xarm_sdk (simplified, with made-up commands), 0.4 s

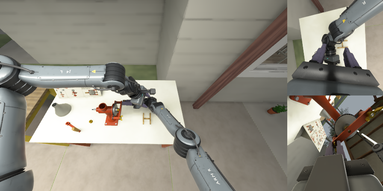R 523 232 190, -22 98 0, -80 -18 57, 14. L 501 61 321, 23 -37 -90, -96 6 -27, 57. Base. Camera 227 15 829, 52 12 -85, 22 -98 0
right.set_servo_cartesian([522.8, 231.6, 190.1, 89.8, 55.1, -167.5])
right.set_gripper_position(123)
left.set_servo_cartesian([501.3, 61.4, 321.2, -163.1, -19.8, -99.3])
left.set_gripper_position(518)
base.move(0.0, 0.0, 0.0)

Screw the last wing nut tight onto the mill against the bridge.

right.set_servo_cartesian([522.4, 233.5, 190.1, 89.9, 36.0, -167.5])
right.set_gripper_position(1)
left.set_servo_cartesian([501.3, 61.8, 321.2, -163.1, -19.8, -99.3])
base.move(0.1, 0.2, 0.0)
